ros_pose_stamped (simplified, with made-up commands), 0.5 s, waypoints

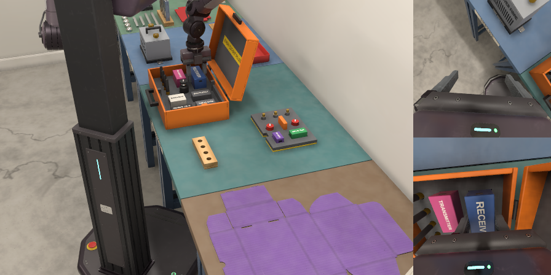R 401 -82 849, -3 -3 -100, 65 -76 0, 48. L 338 337 969, 34 0 -94, 0 -100 0, 110. Base. Camera -1229 -908 1817, 74 36 -57, 42 -91 -3
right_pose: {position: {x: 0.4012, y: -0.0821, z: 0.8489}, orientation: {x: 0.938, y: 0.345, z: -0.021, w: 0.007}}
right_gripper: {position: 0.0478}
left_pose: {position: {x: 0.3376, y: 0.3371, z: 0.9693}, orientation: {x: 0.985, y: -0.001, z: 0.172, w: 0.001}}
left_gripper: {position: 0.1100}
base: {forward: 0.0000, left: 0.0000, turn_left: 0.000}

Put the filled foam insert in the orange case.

right_pose: {position: {x: 0.4019, y: -0.0819, z: 0.8487}, orientation: {x: 0.938, y: 0.345, z: -0.021, w: 0.007}}
right_gripper: {position: 0.0628}
left_pose: {position: {x: 0.3379, y: 0.3373, z: 0.9692}, orientation: {x: 0.985, y: -0.001, z: 0.170, w: 0.002}}
base: {forward: 0.0000, left: -0.0001, turn_left: -0.001}
